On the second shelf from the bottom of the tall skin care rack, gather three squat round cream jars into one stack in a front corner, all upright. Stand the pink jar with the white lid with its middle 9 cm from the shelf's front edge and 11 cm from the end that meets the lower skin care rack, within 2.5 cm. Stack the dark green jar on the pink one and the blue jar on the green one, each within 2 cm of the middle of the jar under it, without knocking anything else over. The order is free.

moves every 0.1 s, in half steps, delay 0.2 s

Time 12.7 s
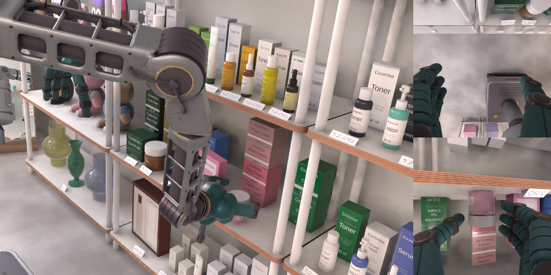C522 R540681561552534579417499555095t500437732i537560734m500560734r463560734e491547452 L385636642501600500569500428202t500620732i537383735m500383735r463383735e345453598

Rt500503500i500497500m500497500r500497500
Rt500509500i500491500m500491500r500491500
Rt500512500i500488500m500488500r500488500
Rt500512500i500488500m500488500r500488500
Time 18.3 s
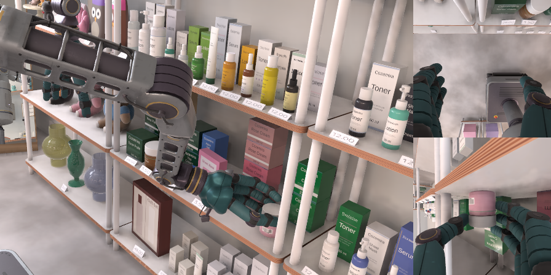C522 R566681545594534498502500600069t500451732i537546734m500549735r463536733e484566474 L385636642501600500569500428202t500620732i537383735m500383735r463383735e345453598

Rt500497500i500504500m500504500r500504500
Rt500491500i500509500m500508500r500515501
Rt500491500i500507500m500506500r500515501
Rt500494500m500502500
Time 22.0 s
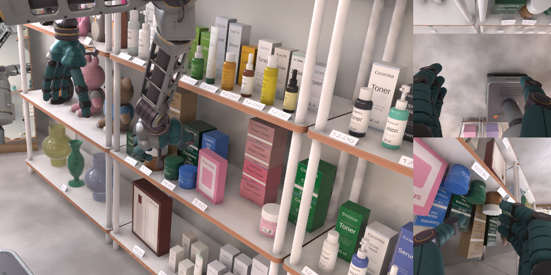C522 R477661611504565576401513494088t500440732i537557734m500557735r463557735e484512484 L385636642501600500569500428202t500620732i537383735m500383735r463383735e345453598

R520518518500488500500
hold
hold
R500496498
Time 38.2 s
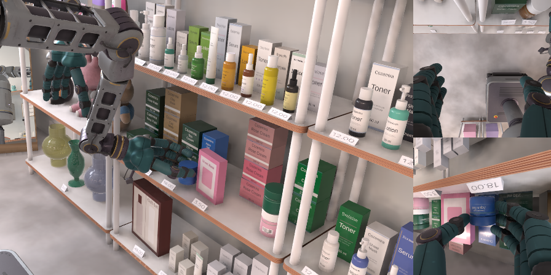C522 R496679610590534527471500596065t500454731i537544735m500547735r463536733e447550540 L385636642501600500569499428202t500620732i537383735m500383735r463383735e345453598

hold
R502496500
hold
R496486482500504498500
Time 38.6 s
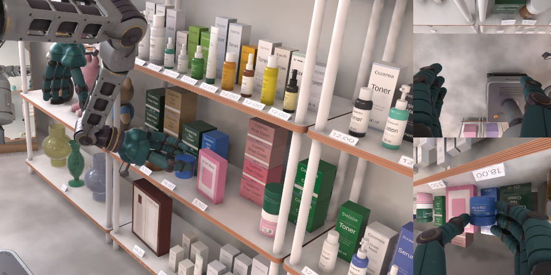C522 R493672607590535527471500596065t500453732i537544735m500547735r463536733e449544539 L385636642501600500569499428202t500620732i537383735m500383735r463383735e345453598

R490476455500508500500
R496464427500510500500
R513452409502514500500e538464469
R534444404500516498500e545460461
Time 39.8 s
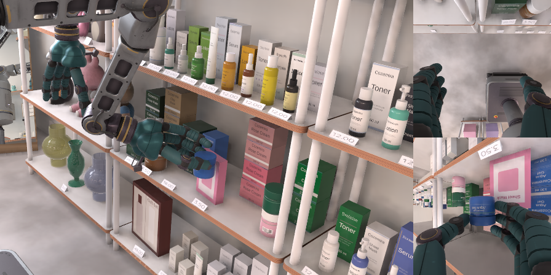C522 R509650571593535513487500599065t500453732i537544735m500547735r463536733e467520520 L385636642501600500569499428202t500620732i537383735m500383735r463383735e345453598

R595460438500510498500e527462445
R599470445500510498500e524474450
R605482454500510498500e521486456
R604496461500508498500e520502463
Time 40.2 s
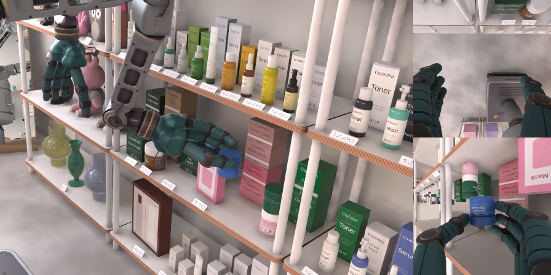C522 R530640556594535506494500600065t500453732i537544735m500547735r463536733e473510507 L385636642501600500569499428202t500620732i537383735m500383735r463383735e345453598

R598500472502506498500
R583504477502504500500
R568506485500502500500
R553506490
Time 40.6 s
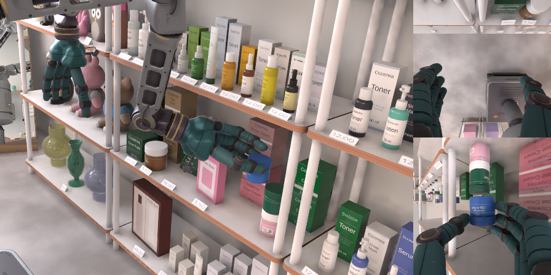C522 R552639547594534499501500600065t500453732i537544735m500547735r463536733e477509499 L385636642501600500569500428202t500620732i537383735m500383735r463383735e345453598

R536510496502500500500
R520512500
R508514500e507524494
R500510500
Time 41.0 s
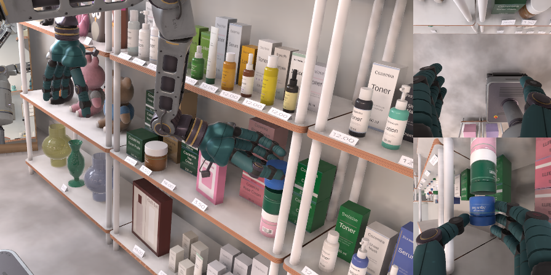C522 R564642545594533497503500600065t500453732i537544735m500547735r463536733e479512498 L385636642501600500569500428202t500620732i537383735m500383735r463383735e345453598

R498504498
hold
hold
hold
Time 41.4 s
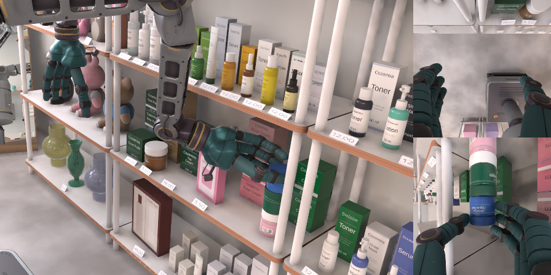C522 R565644545594533498502500600065t500453732i537544735m500547735r463536733e480515497 L385636642501600500569500428202t500620732i537383735m500383735r463383735e345453598

R498500500498498502500t500507499i500495499m500494499
Rt500501500i500499500m500500501
R498500498t500499500i500501500m500501500r500501500
R498500498500500500500t500499500i500502500m500502500r500502500
Rt500498500i500502500m500502500r500503500
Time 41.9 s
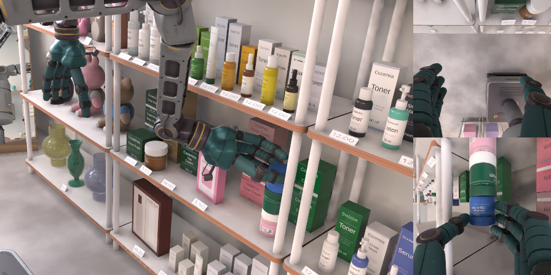C522 R565644545594534499501500600066t500452732i537544735m500547735r463536733e480514496 L385636642501600500569500428202t500620732i537383735m500383735r463383735e345453598

Rt500498500i500503500m500503500r500504500
Rt500491500i500508500m500508500r500514501
Rt500487499i500511499m500509499r500517501
Rt500491500i500509500m500506499
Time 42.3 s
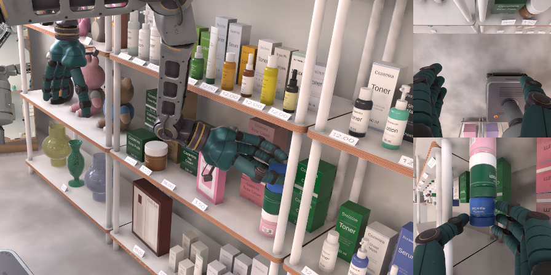C522 R565645545594534499501500600070t500451732i537546735m500549735r463538733e480514497 L385636642501600500569500428202t500620732i537383735m500383735r463383735e345453598

Rt500496500r500508501
hold
hold
R485496499
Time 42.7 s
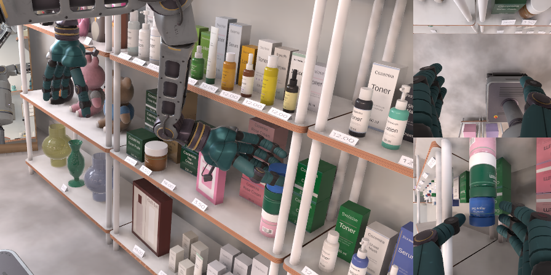C522 R565645545594534499501500600089t500440732i537557735m500557734r463556734e480514497 L385636642501600500569500428202t500620732i537383735m500383735r463383735e345453598

R459496499
R430496497
R411496495m500499500
R399498490e491508523
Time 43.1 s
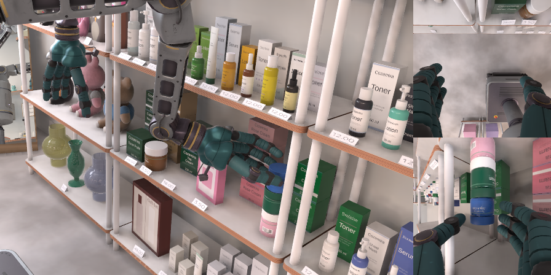C522 R562645545594534499501500600089t500440732i537557735m500557734r463556735e479514497 L385636642501600500569500428202t500620732i537383735m500383735r463383735e345453598

R395498480e492510520
R398498473e492512520
R406498472e491514523
R416500473e491518525
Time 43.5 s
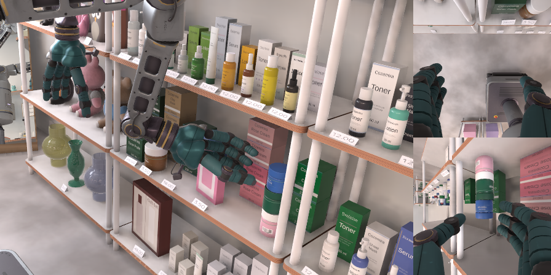C522 R542644543594535500500499600088t500440732i537557735m500557734r463556735e478512500 L385636642501600500569500428202t500620732i537383735m500383735r463383735e345453598

R427500477e493520522
R448498485
R474500492
hold
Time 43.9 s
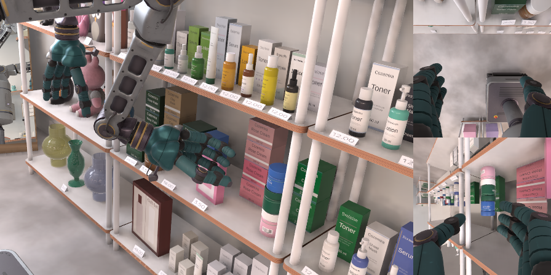C522 R523644538594535500500499600088t500440732i537557735m500557734r463556735e476513503 L385636642501600500569499428202t500620732i537383735m500383735r463383735e345453598

hold
hold
hold
hold
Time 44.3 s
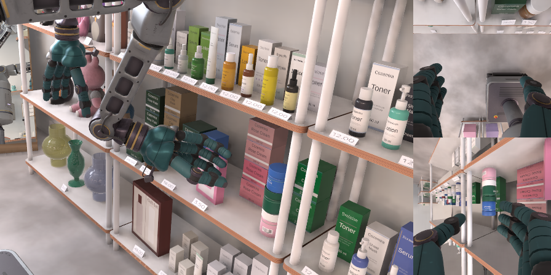C522 R522645537594534499501500600088t500440732i537557735m500557734r463556735e476514505 L385636642501600500569500428202t500620732i537383735m500383735r463383735e345453598

hold
hold
hold
hold
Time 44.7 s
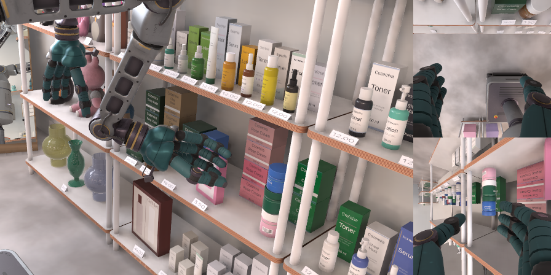C522 R522645537594534499501500600088t500440732i537557735m500557734r463556735e476515505 L385636642501600500569500428202t500620732i537383735m500383735r463383735e345453598

hold
hold
hold
hold
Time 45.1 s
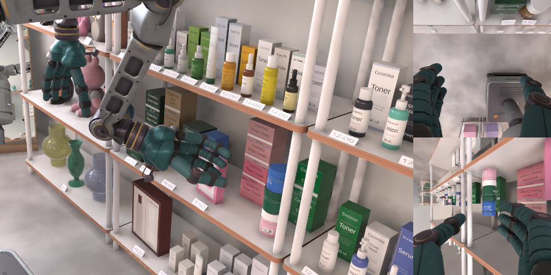C522 R522645537594534499501500600088t500440732i537557735m500557734r463556735e476515505 L385636642501600500569500428202t500620732i537383735m500383735r463383735e345453598

done
